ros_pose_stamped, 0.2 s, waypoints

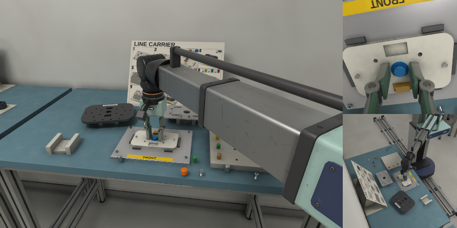R 522 -619 883, 0 0 -100, 99 -12 0, 28. Base. Camera 385 -22 1279, 12 -88 -46, -99 -14 0
pose: {position: {x: 0.5223, y: -0.6188, z: 0.8834}, orientation: {x: -0.747, y: -0.664, z: 0.000, w: 0.001}}
gripper: {position: 0.0276}
base: {forward: 0.0000, left: 0.0000, turn_left: 0.000}

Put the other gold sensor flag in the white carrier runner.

pose: {position: {x: 0.5215, y: -0.6193, z: 0.8924}, orientation: {x: -0.747, y: -0.664, z: 0.000, w: 0.001}}
base: {forward: -0.0002, left: 0.0000, turn_left: 0.000}
